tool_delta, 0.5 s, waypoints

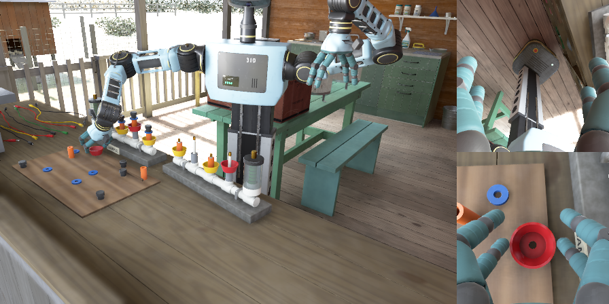R -517 539 1277, -49 75 44, 67 -1 75, 57, tips 18 -37 131, 19 36 131, -19 36 131, -19 -36 131. L 310 211 1017, 0 100 0, -93 0 -38, 112, tips 19 66 131, 19 -66 131, -19 -66 131, -19 66 131. Base. Camera 1465, 1 40 92, 100 -3 0

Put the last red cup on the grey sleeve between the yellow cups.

R498500502500500500483t500510500i500488499m500489499r500511499 L500499500500500501500 B500500500
